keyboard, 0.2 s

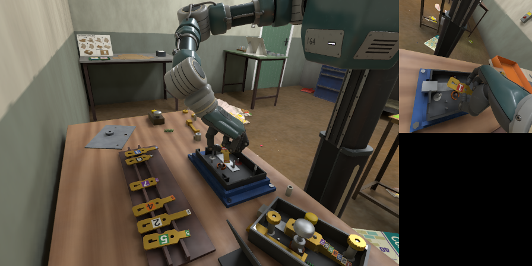R 82 298 482, 1 100 4, 99 -1 -11, 13, tips 17 28 107, 17 66 108, 6 45 63, -10 43 56, -22 42 51. Base. Camera 361, 2 45 89, 100 -4 0

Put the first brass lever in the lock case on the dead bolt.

> d10 k1 q13 x13
